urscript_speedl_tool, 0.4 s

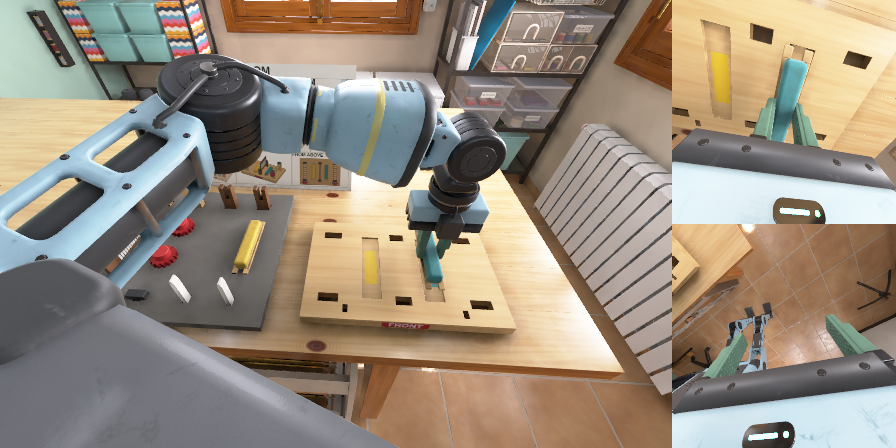R 449 203 -1, 0 100 0, 91 0 -40, 110. L 171 398 330, -1 100 0, 100 1 -6, 24. Base. Head 24 45. Camera 473, 0 71 71, 100 0 0

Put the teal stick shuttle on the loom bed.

speedl(in_tool([0.000, 0.000, 0.000, 0.00, 0.00, 0.00]), a=5) # right
rq_move(0) # right
speedl(in_tool([-0.002, 0.024, 0.041, 0.00, 0.00, 0.00]), a=5) # left
rq_move(255) # left
set_base([0.000, 0.000, 0.000])
set_head([0.00, 0.00])
